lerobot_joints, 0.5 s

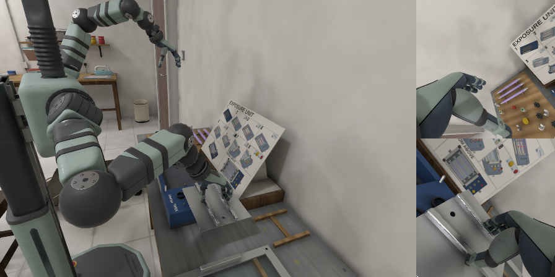R joints 135 104 50 129 70 30 -57, 380 -422 925, -1 -2 -100, 97 -25 -1, 62, tips 12 3 105, 18 78 107, 4 78 105, -10 78 102. L joints 153 19 63 87 73 -26 -24, 508 110 1266, 0 0 -100, -100 0 0, 81, tips 13 10 103, 18 -89 104, 3 -89 105, -11 -90 102. Torso joints 751. Base. Camera 33 -839 1376, 55 73 -42, 81 -59 4
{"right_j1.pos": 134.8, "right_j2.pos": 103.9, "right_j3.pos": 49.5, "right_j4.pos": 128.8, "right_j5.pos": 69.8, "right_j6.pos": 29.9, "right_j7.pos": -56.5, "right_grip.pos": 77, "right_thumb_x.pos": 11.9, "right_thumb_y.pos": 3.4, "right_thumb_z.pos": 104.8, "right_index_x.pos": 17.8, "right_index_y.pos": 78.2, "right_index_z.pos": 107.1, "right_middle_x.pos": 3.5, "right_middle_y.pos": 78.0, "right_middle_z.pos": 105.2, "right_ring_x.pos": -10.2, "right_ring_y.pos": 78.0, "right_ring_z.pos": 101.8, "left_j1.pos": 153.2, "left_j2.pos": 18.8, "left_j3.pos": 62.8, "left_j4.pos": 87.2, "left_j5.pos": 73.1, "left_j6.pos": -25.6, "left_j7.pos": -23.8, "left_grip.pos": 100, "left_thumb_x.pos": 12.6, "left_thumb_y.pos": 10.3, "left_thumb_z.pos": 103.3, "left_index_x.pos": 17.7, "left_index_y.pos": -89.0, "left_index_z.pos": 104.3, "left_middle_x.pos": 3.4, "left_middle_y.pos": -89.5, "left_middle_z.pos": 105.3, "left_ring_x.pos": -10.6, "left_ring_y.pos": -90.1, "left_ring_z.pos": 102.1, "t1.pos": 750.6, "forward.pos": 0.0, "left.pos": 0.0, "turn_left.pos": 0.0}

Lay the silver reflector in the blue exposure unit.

{"right_j1.pos": 127.3, "right_j2.pos": 63.1, "right_j3.pos": 41.7, "right_j4.pos": 136.9, "right_j5.pos": 64.4, "right_j6.pos": 35.3, "right_j7.pos": -11.3, "right_grip.pos": 58, "right_thumb_x.pos": 12.0, "right_thumb_y.pos": 41.8, "right_thumb_z.pos": 97.0, "right_index_x.pos": 17.8, "right_index_y.pos": 61.8, "right_index_z.pos": 108.0, "right_middle_x.pos": 3.3, "right_middle_y.pos": 64.0, "right_middle_z.pos": 104.1, "right_ring_x.pos": -10.5, "right_ring_y.pos": 71.1, "right_ring_z.pos": 102.0, "left_j1.pos": 153.3, "left_j2.pos": 19.0, "left_j3.pos": 62.9, "left_j4.pos": 87.5, "left_j5.pos": 73.2, "left_j6.pos": -25.5, "left_j7.pos": -23.7, "left_grip.pos": 100, "left_thumb_x.pos": 12.6, "left_thumb_y.pos": 10.3, "left_thumb_z.pos": 103.3, "left_index_x.pos": 17.7, "left_index_y.pos": -89.0, "left_index_z.pos": 104.3, "left_middle_x.pos": 3.4, "left_middle_y.pos": -89.5, "left_middle_z.pos": 105.3, "left_ring_x.pos": -10.6, "left_ring_y.pos": -90.1, "left_ring_z.pos": 102.1, "t1.pos": 750.8, "forward.pos": -0.1, "left.pos": 0.1, "turn_left.pos": 0.0}
